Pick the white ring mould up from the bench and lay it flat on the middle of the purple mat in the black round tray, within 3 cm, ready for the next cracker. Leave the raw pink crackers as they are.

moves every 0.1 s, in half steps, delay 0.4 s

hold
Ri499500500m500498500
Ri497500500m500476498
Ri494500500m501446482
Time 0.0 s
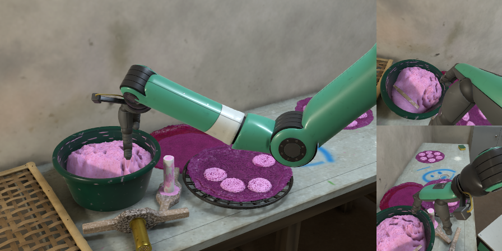C528 R459671561491599508496492600119t521486652i530630654m506630655

Ri493500499m502435454
Rm502454449
Rm502481465
hold
Rm500499492
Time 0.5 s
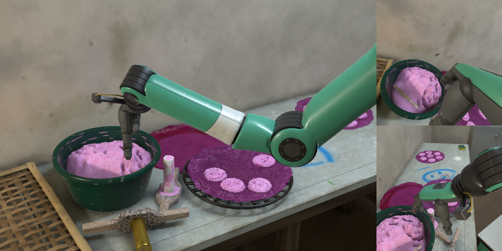C528 R459671561491599508496492600108t521486652i527630653m506600650

Ri499499500
R520500511t500506501i500495500
R551500528499502502500t500511501i500495500
R578502541498502506500t500508501i500499499
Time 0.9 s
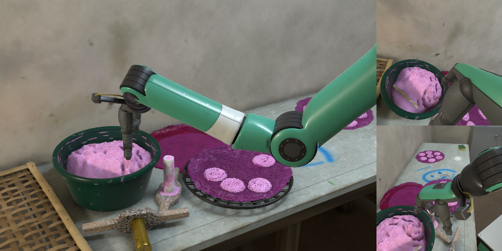C528 R459671561491599508496492600083t521486652i522626654m508555599

R591504546500502506500t500506500i500503498
R597504550500504506500i500504498
R597506550498504506500t500503500i500505498
R596506552498504506500i500505498
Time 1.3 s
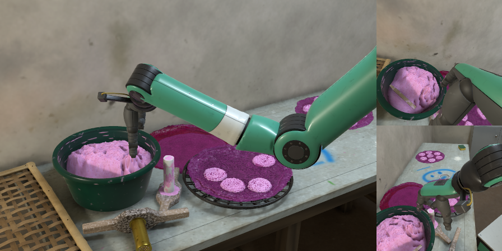C528 R465671564491599508497492600072t522493653i522617656m508554593

R597508550500506508500t500502500i500509498m500500499
R597510550500506508500m500500498
R597512550500504506500t500499500i500503498m501500500
R595514549500504508500t500499500
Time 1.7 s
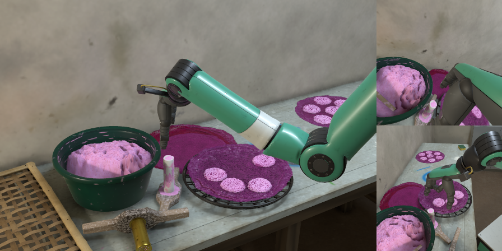C528 R485672574485599507499492600065t522499653i522614657m508554593

R595516549500506508500m500500501
R597516550500506508500t500501500i499501500
R597518548500506508500t499500500i499498500
R595520547500506508500t500499500
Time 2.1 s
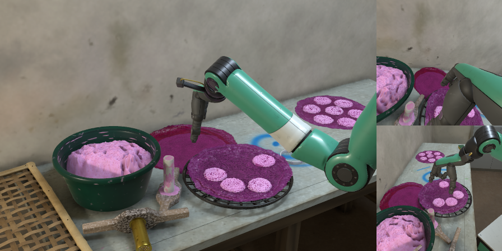C528 R507674586479598507503493600067t522500653i522621655m508554592

R595522549500506508500
R595524549499506510500
R595526547499506510500
R595530547500506508500t500501500
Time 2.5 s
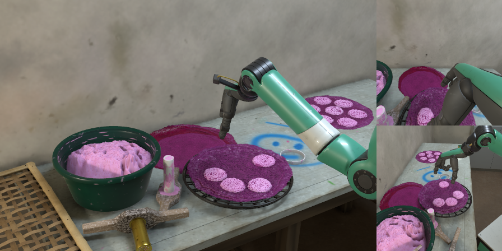C528 R528677597472596507507494600066t521500653i521619655m508554593

R593532547500506508500
R591534546502506509500
R591538546502506507500
R589544548500506506500
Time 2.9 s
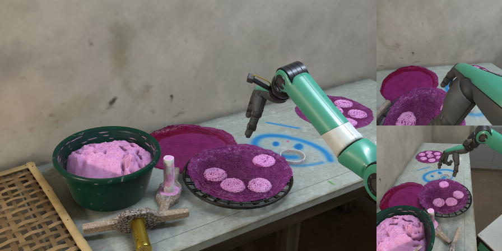C528 R549683608465593508511496599066t521499653i521617655m508554593

R587546547500506508500
R584550544500506506500
R582556544500504506500t500499500i500501500
R576564542500504506500t500496500i500504500
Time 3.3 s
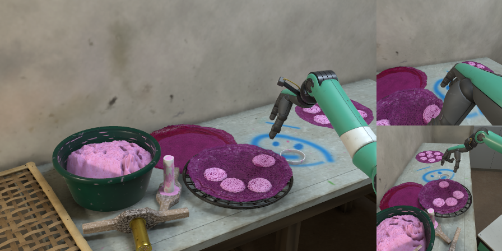C528 R570690618459591509515497599065t521500653i521617655m508554593

R572570541501504504500
R559568536499504504500t500497500
R544560528499504502500
R527542517502504501500
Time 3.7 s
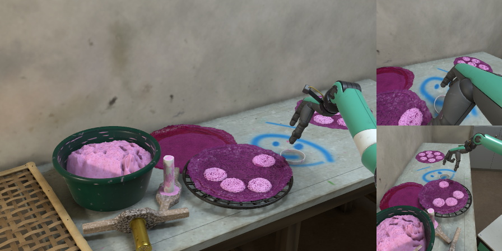C528 R588702628453588510518499598066t521499653i521617655m508554593

hold
R500502500
hold
hold
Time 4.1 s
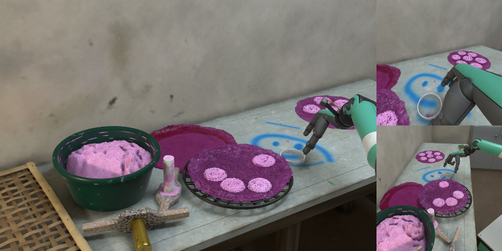C528 R602716636450586510521500598072t521495653i521621655m508554593

R489504503
R471514509
R462526511
R460532510
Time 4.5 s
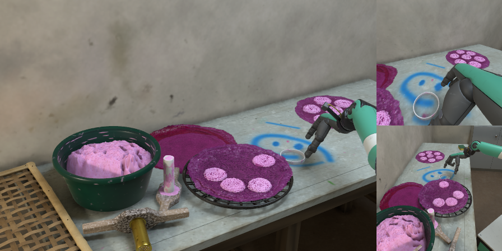C528 R603719637450586511522500598072t521495653i521621655m508554593

R467534508
R476534506
R484528504
R489522501
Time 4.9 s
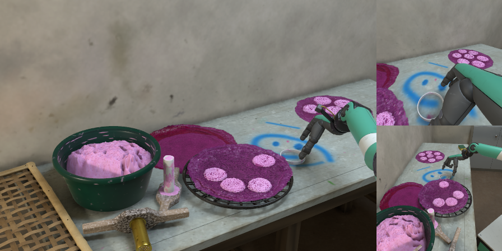C528 R598722639450586511522500598072t521495653i521621655m508554593

R496516501
hold
hold
hold
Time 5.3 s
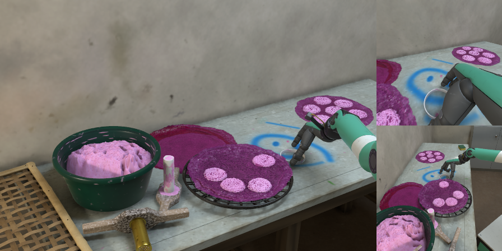C528 R592729640450586511522500598072t521495653i521621655m508554593

hold
Rt500504500i500497500
Rt500506500i500496500
Ri500496500
Rt500505500i500496500
Rt500505500i500496500
Rt500505500i500496500
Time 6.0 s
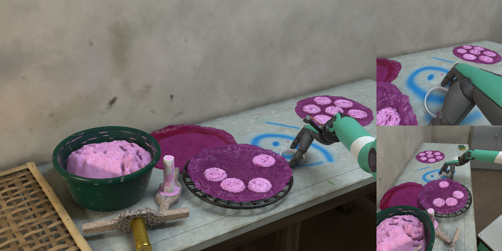C528 R591731640450586511522500598070t521496653i521620655m508554593

Rt500505500i500496500
Rt500505500i500496500
Rt500501500i500501500
Rt500504500i500497500m500500498
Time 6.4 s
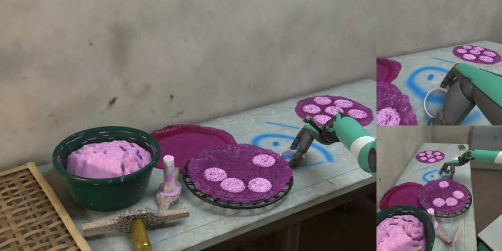C528 R591731640450586511522500598060t521503653i521614655m508554593

Rt500505500i501494500m500499496
hold
Rt500507500i500493500m500500496
Rt500508500m500500496
Rm500500496
R500496500t501509501i501492501m500500496
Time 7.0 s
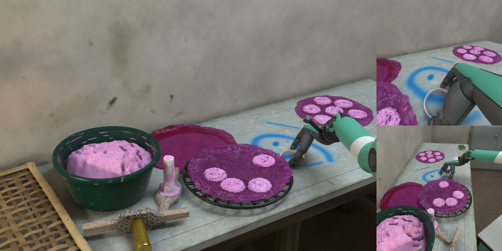C528 R591731640450586511522500598055t521507653i521611655m508554591

R500486500t500510500i501490501m500500496
R499472498t500511500m500500496
R497452497i501489500
R493432496500498500500m500501497
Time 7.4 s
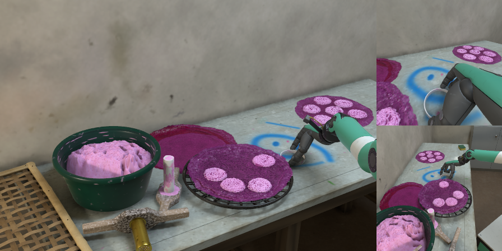C528 R591731640450586511522500598054t521508653i521610654m508554586

R484414492500492500500t501510500
R471406484498488499500m500502498
R455410476498484499500
R440424468500482500500
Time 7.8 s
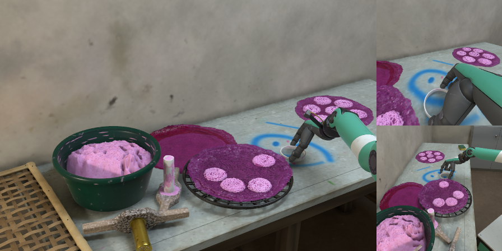C528 R591725640450586512522500598053t521508653i521610655m508554581

R428446459499482502500
R417468452498480501500
R410490448498478499500
R410510448500480500500
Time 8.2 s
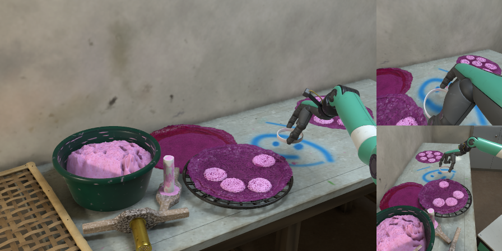C528 R585705636450586508514500599055t521508653i522610654m508556578

R414530451499480502500
R417544454499480502500
R425554456499484502500
R436556461499486502500
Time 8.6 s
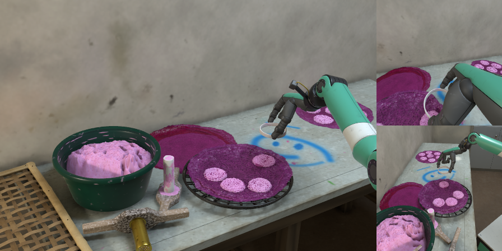C528 R567697626450587500500500600055t521508653i522610654m508556578

R450550470499490502500
R466538481500494500500
R484520490
hold
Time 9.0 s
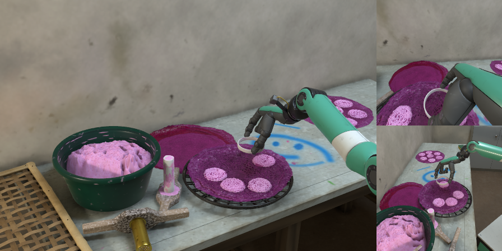C528 R549706615451587493486500599055t521508653i522610654m508556578

hold
hold
hold
R506514502
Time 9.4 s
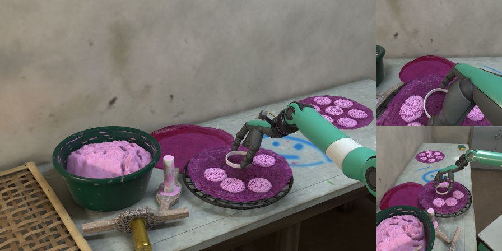C528 R541715610451587491481500598055t521508653i522610654m508556578

R510530503
R508532502
R506526502
R504522501
R502518501
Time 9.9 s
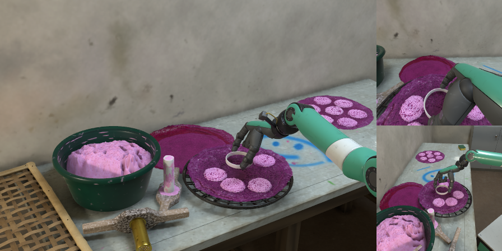C528 R542716610451587491481500598055t521508653i522610654m508556578

hold
hold
hold
Rt501508500i500492500
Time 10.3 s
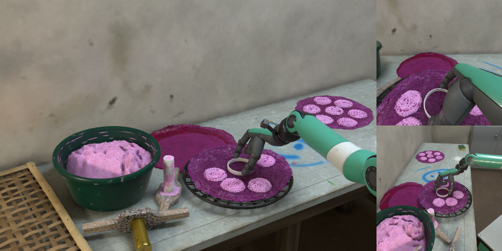C528 R543722611451587490481500598055t521508653i522610654m508556578

Rt500503500i500497500
Rt500499500i500501500
Ri500501500
Rt499498500i500502500
Rt499498500i500502500
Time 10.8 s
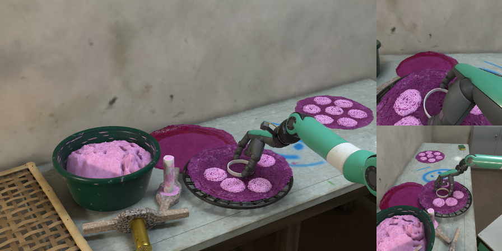C528 R543723611451587490481500598055t522508653i522610654m508556578

Rt500493500i501505500m500499502
Rt500492500i500506500m500499507
Ri500504500m500500507
Rm500500507
R500496500m500500507
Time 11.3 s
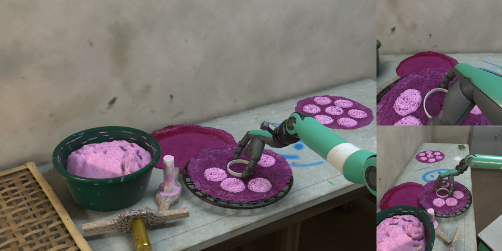C528 R543723611451587490481500598059t522505653i521613654m508556578

R500484500m500499506
R502468501t500498500i500502500m500499504
R510448503t500493500i500507500
R520434503t500489499i500510499m500500501
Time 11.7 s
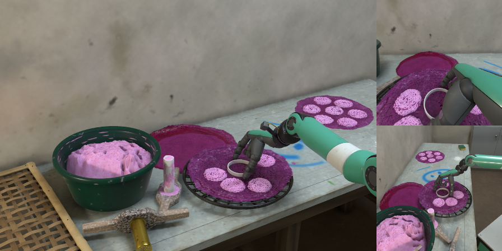C528 R543723611451587491481500598069t521497653i522619654m508555586

R531428506
R541430509t500496499i500503499
R543440509
R537456508
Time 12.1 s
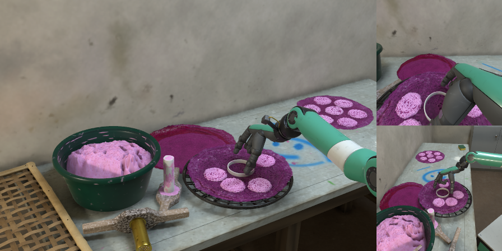C528 R544716611451587491481500598074t521494653i521623654m508554592

R521476506
R508492502
hold
hold
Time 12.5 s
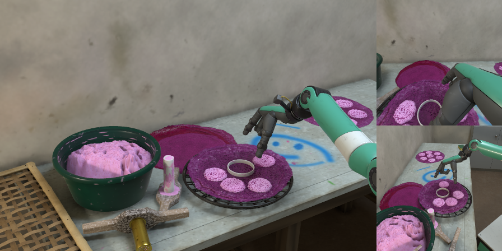C528 R552701612451587491481500598085t521486652i521629653m508554593

hold
hold
hold
hold
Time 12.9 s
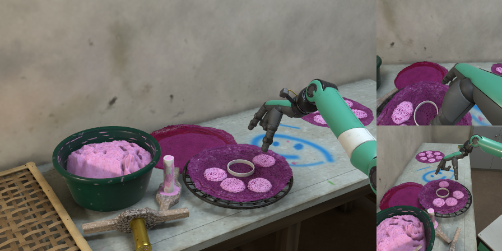C528 R555698613451587491481500598085t521486652i521629653m508554593

hold
hold
hold
hold
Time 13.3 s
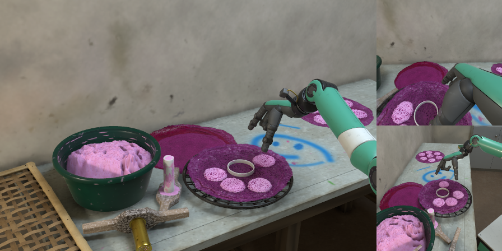C528 R555698613451587491481500598085t521486652i521629653m508554593

hold
hold
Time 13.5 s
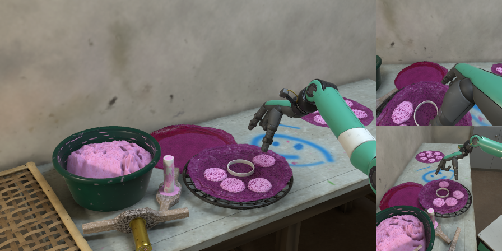C528 R555698613451587491481500598085t521486652i521629653m508554593

hold
hold
hold
hold
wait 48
done
